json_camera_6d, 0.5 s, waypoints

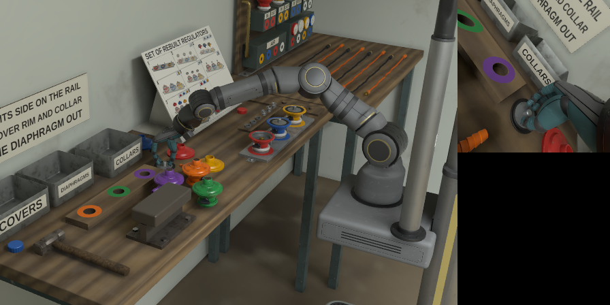R -186 25 1889, -4 90 43, -95 -16 26, 21, tips 13 22 105, 20 55 106, 5 57 105. Base. Camera 850, 4 -90 -42
{"arm": {"position": [-0.186, 0.025, 1.889], "rotation": [-0.305, 0.394, -0.867, -0.952, -0.165, 0.259], "gripper": 0.021, "thumb": [0.013, 0.022, 0.105], "index": [0.020, 0.055, 0.106], "middle": [0.005, 0.057, 0.105]}, "base": [0.000, 0.000, 0.000]}

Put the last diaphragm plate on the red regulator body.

{"arm": {"position": [-0.186, 0.025, 1.889], "rotation": [-0.305, 0.394, -0.867, -0.952, -0.165, 0.259], "gripper": 0.003, "thumb": [0.013, 0.032, 0.105], "index": [0.020, 0.043, 0.105], "middle": [0.006, 0.048, 0.105]}, "base": [0.000, 0.000, 0.000]}
